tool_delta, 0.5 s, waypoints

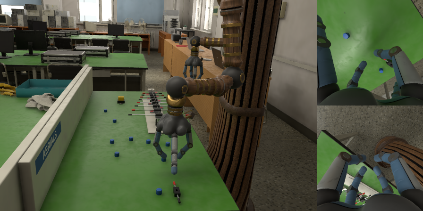R 275 460 2045, 0 100 0, 10 0 -99, 39, tips 0 -29 179, 29 0 179, 0 29 179, -29 0 179. L 76 535 993, -1 100 2, 100 1 0, 38, tips 0 28 178, 146 0 158, 0 -29 179, -146 0 158. Base. Camera 624, 1 31 95, 100 -4 0

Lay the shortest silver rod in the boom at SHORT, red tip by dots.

R499500500500500500501t500500500i500500500m500500500r500500500 L371512533499498489500t500500500i499500500m500500500r500500501 B500500500
